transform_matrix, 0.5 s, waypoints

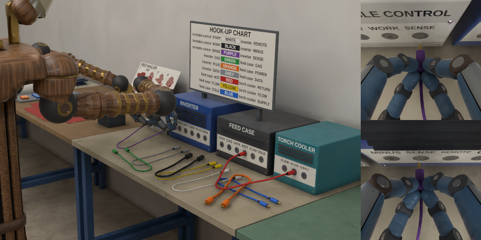R 840 167 80, 56 0 -83, -59 -71 -39, 7, tips 0 -18 179, 19 -1 180, 5 9 176, -10 -4 176. L 836 326 72, 62 -1 -79, 55 -72 44, 9, tips 0 18 179, 18 -1 179, 4 -11 173, -10 4 173. Base. Camera -653 -1921 821, 58 77 -26, 80 -60 1
right matrix: 0.584 -0.589 0.558 0.840 -0.709 -0.705 -0.003 0.167 0.396 -0.394 -0.830 0.080; gripper: 0.007; thumb: 0.000 -0.018 0.179; index: 0.019 -0.001 0.180; middle: 0.005 0.009 0.176; ring: -0.010 -0.004 0.176
left matrix: 0.565 0.547 0.618 0.836 0.699 -0.715 -0.006 0.326 0.438 0.435 -0.786 0.072; gripper: 0.009; thumb: 0.000 0.018 0.179; index: 0.018 -0.001 0.179; middle: 0.004 -0.011 0.173; ring: -0.010 0.004 0.173
base: 0.000 0.000 0.000

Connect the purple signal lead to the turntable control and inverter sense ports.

right matrix: 0.588 -0.582 0.562 0.850 -0.706 -0.708 0.007 0.163 0.394 -0.401 -0.827 0.077; gripper: 0.000; thumb: 0.000 -0.017 0.179; index: 0.017 0.000 0.179; middle: -0.002 -0.004 0.169; ring: 0.003 0.002 0.168
left matrix: 0.557 0.551 0.621 0.851 0.701 -0.713 0.004 0.326 0.445 0.433 -0.784 0.073; gripper: 0.000; thumb: 0.000 0.015 0.178; index: 0.012 -0.001 0.176; middle: -0.002 -0.002 0.167; ring: 0.000 -0.002 0.166
